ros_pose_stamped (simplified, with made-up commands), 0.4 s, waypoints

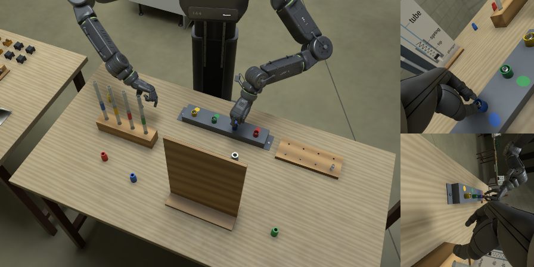R 420 -233 112, 53 12 -84, -22 98 0, 26, tips 13 13 104, 12 66 105, 6 37 62, -8 34 56, -18 33 50. L 449 120 86, 0 0 -100, -85 53 0, 9, tips 13 -26 104, 20 -44 106, 6 -51 106, -8 -35 49, -18 -35 45. Base. Camera 1362 63 1287, -57 -5 -82, -9 100 0
right_pose: {position: {x: 0.4201, y: -0.2334, z: 0.1115}, orientation: {x: -0.106, y: 0.953, z: 0.030, w: 0.283}}
right_gripper: {position: 0.0257}
right_thumb: {thumb_x: 0.0127, thumb_y: 0.0130, thumb_z: 0.1045}
right_index: {index_x: 0.0125, index_y: 0.0656, index_z: 0.1054}
right_middle: {middle_x: 0.0056, middle_y: 0.0370, middle_z: 0.0624}
right_ring: {ring_x: -0.0081, ring_y: 0.0341, ring_z: 0.0557}
right_little: {little_x: -0.0181, little_y: 0.0329, little_z: 0.0502}
left_pose: {position: {x: 0.4493, y: 0.1197, z: 0.0861}, orientation: {x: 0.487, y: -0.874, z: 0.000, w: 0.001}}
left_gripper: {position: 0.0088}
left_thumb: {thumb_x: 0.0128, thumb_y: -0.0259, thumb_z: 0.1043}
left_index: {index_x: 0.0204, index_y: -0.0439, index_z: 0.1061}
left_middle: {middle_x: 0.0059, middle_y: -0.0507, middle_z: 0.1057}
left_ring: {ring_x: -0.0081, ring_y: -0.0351, ring_z: 0.0491}
left_little: {little_x: -0.0182, little_y: -0.0345, little_z: 0.0447}
base: {forward: 0.0000, left: 0.0000, turn_left: 0.000}

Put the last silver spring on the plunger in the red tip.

right_pose: {position: {x: 0.4200, y: -0.2331, z: 0.1116}, orientation: {x: -0.106, y: 0.953, z: 0.030, w: 0.283}}
right_gripper: {position: 0.0256}
right_thumb: {thumb_x: 0.0132, thumb_y: 0.0132, thumb_z: 0.1045}
right_index: {index_x: 0.0124, index_y: 0.0658, index_z: 0.1054}
right_middle: {middle_x: 0.0056, middle_y: 0.0370, middle_z: 0.0626}
right_ring: {ring_x: -0.0081, ring_y: 0.0341, ring_z: 0.0558}
right_little: {little_x: -0.0180, little_y: 0.0329, little_z: 0.0504}
left_pose: {position: {x: 0.5067, y: 0.2668, z: 0.1096}, orientation: {x: 0.573, y: -0.820, z: -0.002, w: 0.001}}
left_gripper: {position: 0.0287}
left_thumb: {thumb_x: 0.0128, thumb_y: -0.0185, thumb_z: 0.1043}
left_index: {index_x: 0.0195, index_y: -0.0599, index_z: 0.1050}
left_middle: {middle_x: 0.0059, middle_y: -0.0602, middle_z: 0.1047}
left_ring: {ring_x: -0.0080, ring_y: -0.0330, ring_z: 0.0537}
left_little: {little_x: -0.0179, little_y: -0.0329, little_z: 0.0491}
base: {forward: 0.0001, left: 0.0000, turn_left: 0.000}
